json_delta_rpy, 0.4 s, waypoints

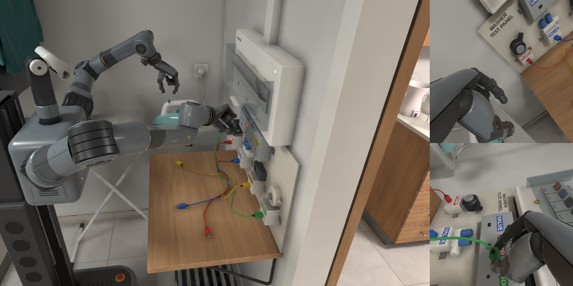R 656 -12 302, 72 2 -69, 28 91 31, 5, tips 17 31 123, 25 60 125, 6 45 63, -14 43 56. L 440 360 316, -4 7 -100, -100 -3 4, 18, tips 16 -23 124, 26 -71 125, 6 -43 75, -13 -40 67. Base. Camera 420 -981 815, 15 85 -50, 99 -16 3

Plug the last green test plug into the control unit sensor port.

{"right": {"position": {"x": 29.6, "y": -16.9, "z": -26.0}, "rotation": {"roll": -6.4, "pitch": 4.4, "yaw": 7.4}, "grip": 0.00, "thumb": {"thumb_x": 2.9, "thumb_y": 14.0, "thumb_z": -4.0}, "index": {"index_x": -1.0, "index_y": -13.5, "index_z": -5.0}, "middle": {"middle_x": 0.0, "middle_y": 0.0, "middle_z": 0.2}, "ring": {"ring_x": 0.1, "ring_y": -0.1, "ring_z": 0.1}}, "left": {"position": {"x": 0.0, "y": -0.1, "z": 0.2}, "thumb": {"thumb_x": -0.4, "thumb_y": -0.4, "thumb_z": -0.5}, "index": {"index_x": 0.2, "index_y": -0.5, "index_z": 0.0}, "middle": {"middle_x": 0.0, "middle_y": -0.1, "middle_z": -0.5}, "ring": {"ring_x": -0.2, "ring_y": 0.1, "ring_z": -0.6}}}
